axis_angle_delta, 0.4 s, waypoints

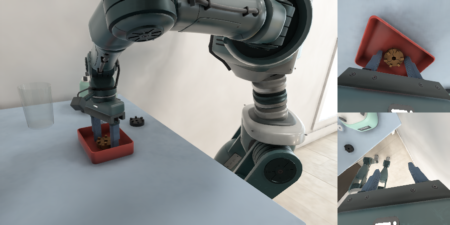R 417 -195 266, 0 0 -100, 40 -92 0, 77. L 411 256 17, -1 0 -100, 90 -44 -1, 62. Base. Camera 142 780 330, 17 -91 -37, -98 -20 4

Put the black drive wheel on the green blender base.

right position: 0.0 0.0 0.0
left position: -0.4 -2.3 4.8; rotation: -0.19 -0.97 0.13 0.1; gripper: 6.7
base: 0.0 0.0 0.0
